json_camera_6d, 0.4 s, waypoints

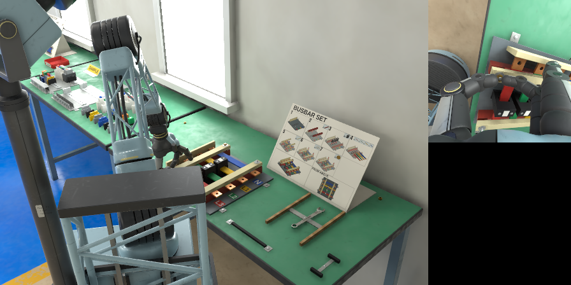R -179 109 1837, 15 77 62, 56 -58 58, 6, tips 0 -15 158, 30 102 174, 0 14 161, -30 95 176. Base. Camera 1066, -4 -87 -49
{"arm": {"position": [-0.179, 0.109, 1.837], "rotation": [-0.812, -0.263, 0.521, 0.564, -0.585, 0.583], "gripper": 0.006, "thumb": [0.000, -0.015, 0.158], "index": [0.030, 0.102, 0.174], "middle": [0.000, 0.014, 0.161], "ring": [-0.030, 0.095, 0.176]}, "base": [0.000, 0.000, 0.000]}

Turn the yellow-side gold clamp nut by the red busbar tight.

{"arm": {"position": [-0.178, 0.112, 1.836], "rotation": [-0.258, -0.463, 0.848, 0.937, -0.335, 0.102], "gripper": 0.000, "thumb": [0.000, -0.011, 0.155], "index": [0.030, 0.108, 0.170], "middle": [0.000, 0.002, 0.155], "ring": [-0.030, 0.094, 0.176]}, "base": [0.000, 0.000, 0.000]}
